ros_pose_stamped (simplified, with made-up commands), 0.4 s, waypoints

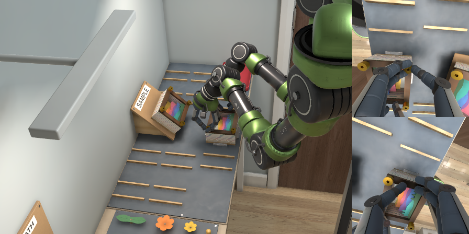R 377 -367 72, 0 0 -100, -90 -43 0, 16, tips 0 -17 144, 12 18 146, -12 15 145. L 424 -238 73, 0 0 -100, 100 -1 0, 0, tips 0 9 144, 12 -6 145, -12 -10 146. Base. Camera 158 946 1128, 24 -74 -63, -97 -24 -8
right_pose: {position: {x: 0.3765, y: -0.3670, z: 0.0717}, orientation: {x: -0.846, y: 0.533, z: -0.001, w: 0.001}}
right_gripper: {position: 0.0162}
right_thumb: {thumb_x: 0.0000, thumb_y: -0.0167, thumb_z: 0.1439}
right_index: {index_x: 0.0115, index_y: 0.0181, index_z: 0.1463}
right_middle: {middle_x: -0.0115, middle_y: 0.0152, middle_z: 0.1453}
left_pose: {position: {x: 0.4239, y: -0.2376, z: 0.0734}, orientation: {x: -0.711, y: -0.703, z: -0.001, w: 0.001}}
left_gripper: {position: 0.0000}
left_thumb: {thumb_x: 0.0000, thumb_y: 0.0088, thumb_z: 0.1440}
left_index: {index_x: 0.0115, index_y: -0.0058, index_z: 0.1453}
left_middle: {middle_x: -0.0115, middle_y: -0.0104, middle_z: 0.1461}
base: {forward: 0.0000, left: 0.0000, turn_left: 0.000}

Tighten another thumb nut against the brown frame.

right_pose: {position: {x: 0.3759, y: -0.3670, z: 0.0685}, orientation: {x: -0.846, y: 0.533, z: 0.000, w: 0.000}}
right_gripper: {position: 0.0200}
right_thumb: {thumb_x: 0.0000, thumb_y: -0.0185, thumb_z: 0.1448}
right_index: {index_x: 0.0115, index_y: 0.0180, index_z: 0.1462}
right_middle: {middle_x: -0.0115, middle_y: 0.0180, middle_z: 0.1467}
left_pose: {position: {x: 0.4238, y: -0.2386, z: 0.0738}, orientation: {x: -0.757, y: -0.654, z: 0.000, w: 0.001}}
left_thumb: {thumb_x: 0.0000, thumb_y: -0.0026, thumb_z: 0.1382}
left_index: {index_x: 0.0115, index_y: 0.0013, index_z: 0.1422}
left_middle: {middle_x: -0.0115, middle_y: 0.0005, middle_z: 0.1422}
base: {forward: 0.0001, left: 0.0000, turn_left: 0.000}
